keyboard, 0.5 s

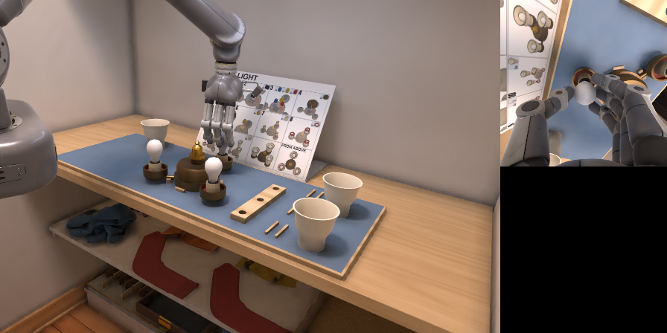R -58 321 1007, 0 100 0, -25 0 -97, 37, tips 0 -28 176, 30 21 177, 0 32 179, -30 22 177. Base. Camera 440, 2 38 93, 100 -6 0

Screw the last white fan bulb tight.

> d1 e17 x15 thumb 0 1 1 index 0 -1 0 middle 0 -1 -1 ring 0 -1 0
